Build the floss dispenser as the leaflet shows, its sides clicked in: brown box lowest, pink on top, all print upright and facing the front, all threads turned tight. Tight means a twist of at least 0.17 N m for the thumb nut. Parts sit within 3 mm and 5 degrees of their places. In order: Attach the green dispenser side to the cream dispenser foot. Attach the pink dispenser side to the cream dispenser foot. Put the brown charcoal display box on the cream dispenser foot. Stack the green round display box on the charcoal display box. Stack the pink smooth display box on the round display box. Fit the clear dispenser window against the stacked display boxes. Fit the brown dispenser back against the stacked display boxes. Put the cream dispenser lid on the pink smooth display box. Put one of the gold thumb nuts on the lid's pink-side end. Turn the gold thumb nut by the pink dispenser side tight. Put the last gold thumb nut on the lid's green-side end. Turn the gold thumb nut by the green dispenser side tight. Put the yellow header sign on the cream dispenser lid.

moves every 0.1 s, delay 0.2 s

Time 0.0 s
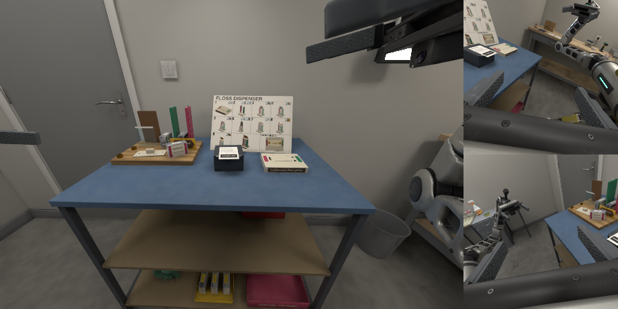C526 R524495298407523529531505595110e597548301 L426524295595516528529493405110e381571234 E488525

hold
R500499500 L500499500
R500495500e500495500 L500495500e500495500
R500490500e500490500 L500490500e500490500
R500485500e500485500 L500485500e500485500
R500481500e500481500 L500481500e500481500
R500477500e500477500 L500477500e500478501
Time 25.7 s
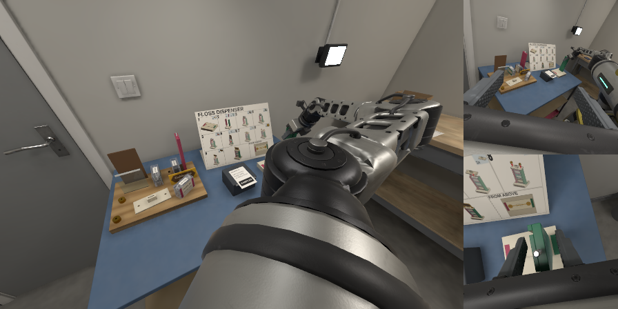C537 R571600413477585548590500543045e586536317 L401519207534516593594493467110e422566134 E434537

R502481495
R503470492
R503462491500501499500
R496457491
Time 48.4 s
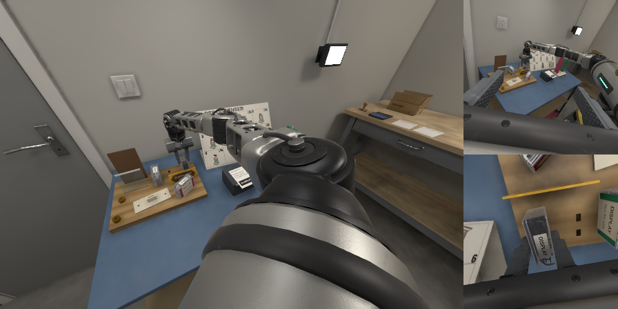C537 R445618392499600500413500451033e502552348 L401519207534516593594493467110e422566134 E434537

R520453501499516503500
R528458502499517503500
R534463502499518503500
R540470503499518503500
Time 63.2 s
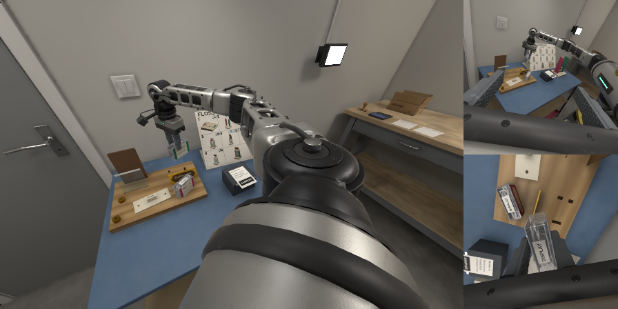C537 R446592379500600500419500558033e512540351 L401519207534516593594493467110e422566134 E434537

R520492505500518500500
R519492504500518500500
R520492504500518500500
R520492504500518500500
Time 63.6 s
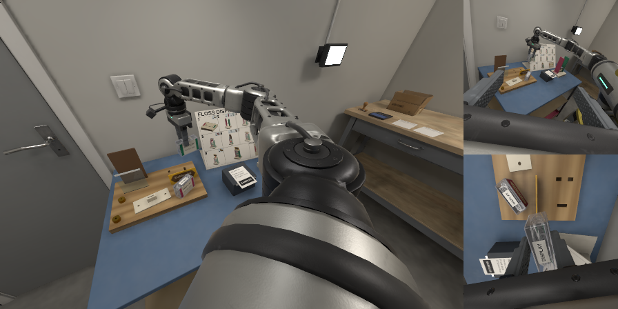C537 R456587381500600500441499581033e522539352 L401519207534516593594493467110e422566134 E434537

R520492505500518500500
R520493505500518500500
R521493504500519500500
R521493504500519500500
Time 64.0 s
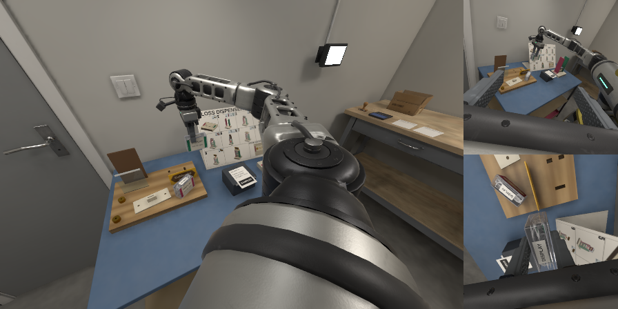C537 R464584383500600501462499593033e527538352 L401519207534516593594493467110e422566134 E434537

R520493505500518500500
R520493505500518500500
R521493504500518500500
R521493504500518500500
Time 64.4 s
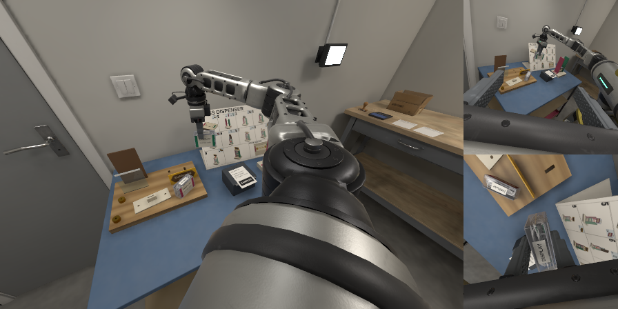C537 R474581385500600501493499600033e537537351 L401519207534516593594493467110e422566134 E434537

R521494505499518500500
R520494505499518500500
R521494505500518499500
R521494504500518499500
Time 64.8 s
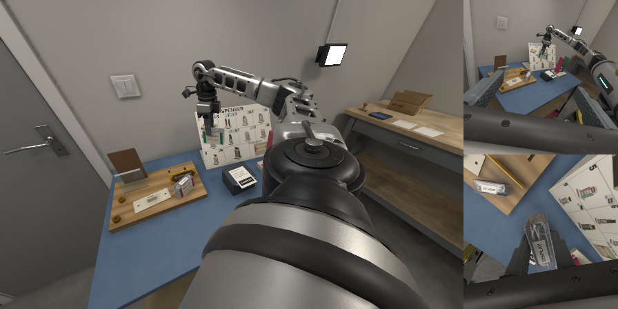C537 R482579387500600500518500598033e542536350 L401519207534516593594493467110e422566134 E434537

R521494505500519500500
R521494505500519500500
R521494504500518500500
R521495504500518500500
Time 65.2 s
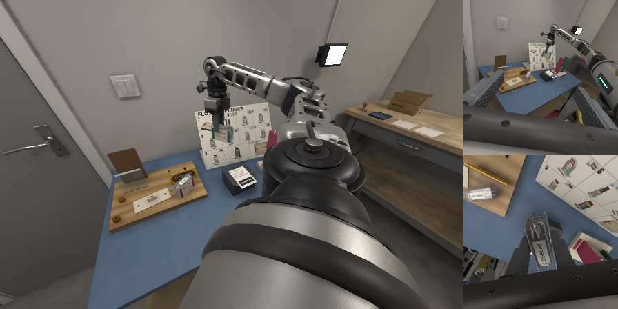C537 R492576389500600500548500588033e549536347 L401519207534516593594493467110e422566134 E434537

R521495505500518500500
R521495505500518500500
R521494505500518500500
R521494505500518500500
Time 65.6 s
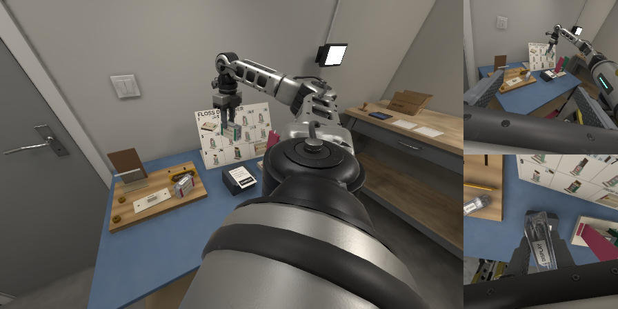C537 R500574391500600500567500574033e553535345 L401519207534516593594493467110e422566134 E434537

R520495505500518500500
R521495504500519500500
R521495504500518500500e509502496
R521495505500518500500e508503497
